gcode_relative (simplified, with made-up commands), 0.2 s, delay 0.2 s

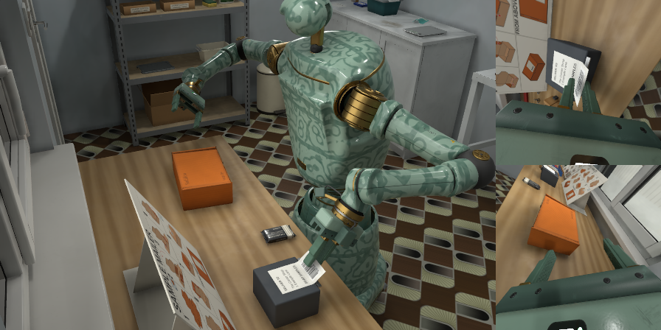R 484 -247 151, 42 86 -28, 69 -10 72, 90. L 416 512 101, 57 1 -82, -82 0 -57, 15. Base. Camera 858 1191 827, -33 -79 -51, -92 39 -1

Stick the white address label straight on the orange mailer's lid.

T2 G91 G1 X-2.3 Y0.6 Z0.0 A0.0 B0.0 C0.0 S0.0
